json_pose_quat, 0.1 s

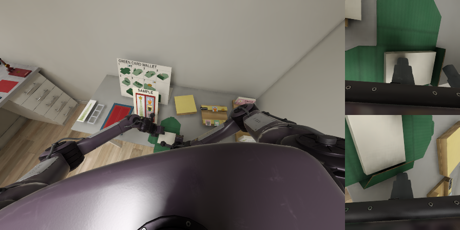R 330 -105 51, 59 -25 -77, 70 -31 64, 0. L 394 -2 35, -1 -45 -89, -36 -83 43, 0. Base. Camera 116 -12 822, 46 -10 -88, -20 -98 0
{"right": {"position": [0.330, -0.105, 0.051], "rotation": [0.284, 0.787, 0.515, 0.187], "gripper": 0.000}, "left": {"position": [0.394, -0.002, 0.035], "rotation": [0.230, 0.956, -0.179, 0.038], "gripper": 0.000}, "base": [0.000, 0.000, 0.000]}

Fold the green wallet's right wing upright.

{"right": {"position": [0.329, -0.107, 0.065], "rotation": [0.276, 0.790, 0.515, 0.182]}, "left": {"position": [0.393, -0.002, 0.034], "rotation": [0.229, 0.956, -0.179, 0.038]}}
